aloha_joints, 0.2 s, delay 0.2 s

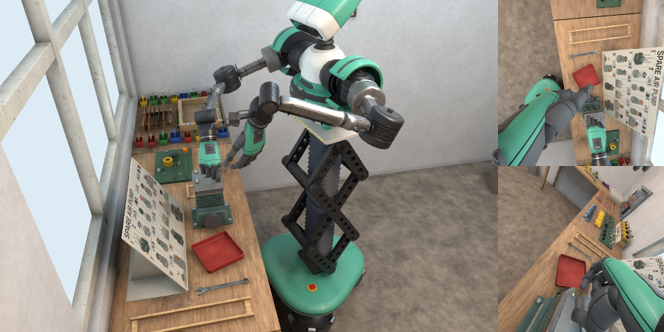R joints 72 14 -79 77 82 -56 -18, 490 111 201, -1 0 -100, 26 97 0, 4, tips 17 33 106, 18 59 108, 6 45 64, -10 42 58, -22 41 52. L joints 95 71 -72 90 -69 91 -49, 501 302 450, 32 -85 -41, 8 -41 91, 10, tips 69 -88 87, 29 -109 120, 5 -116 127, -18 -110 121, -41 -93 104. Torso joints 382. Base. Camera 838 1257 1057, -31 -77 -56, -91 40 -4
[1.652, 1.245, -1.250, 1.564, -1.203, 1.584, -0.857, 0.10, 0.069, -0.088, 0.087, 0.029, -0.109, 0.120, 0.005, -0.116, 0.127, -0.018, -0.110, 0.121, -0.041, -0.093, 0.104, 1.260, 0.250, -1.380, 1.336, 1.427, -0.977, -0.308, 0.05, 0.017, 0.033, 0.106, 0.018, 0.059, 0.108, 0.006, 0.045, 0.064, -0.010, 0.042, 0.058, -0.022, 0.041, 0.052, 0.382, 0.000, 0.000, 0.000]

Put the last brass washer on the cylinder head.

[1.652, 1.245, -1.250, 1.565, -1.203, 1.584, -0.857, 0.10, 0.068, -0.087, 0.087, 0.029, -0.110, 0.120, 0.005, -0.117, 0.127, -0.018, -0.110, 0.121, -0.041, -0.093, 0.105, 1.257, 0.254, -1.381, 1.342, 1.424, -0.975, -0.307, 0.00, 0.017, 0.036, 0.105, 0.019, 0.054, 0.106, 0.006, 0.045, 0.064, -0.010, 0.041, 0.058, -0.021, 0.041, 0.052, 0.382, 0.000, 0.000, 0.000]
